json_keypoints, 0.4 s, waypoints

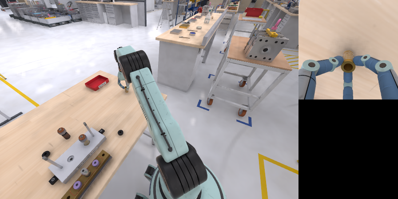R 457 -437 908, 1 0 -100, 12 99 0, 21, tips 0 -19 145, 16 10 146, -17 9 145. Base. Head -66 45. Camera 9 134 1467, 29 -65 -70, -92 -40 0
{"arm": {"points": [455.7, -437.1, 1027.8, 454.2, -457.2, 907.8, 458.9, -416.3, 907.9], "thumb": [0.0, -18.5, 145.4], "index": [15.8, 9.7, 145.5], "middle": [-16.5, 8.9, 145.4]}, "base": [0.0, 0.0, 0.000], "head": [-1.156, 0.777]}

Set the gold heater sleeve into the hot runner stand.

{"arm": {"points": [450.4, -356.0, 1072.6, 449.6, -368.9, 952.5, 452.7, -342.5, 952.6], "thumb": [0.0, -8.6, 140.3], "index": [1.3, 1.2, 137.5], "middle": [-1.5, 1.9, 137.4]}}
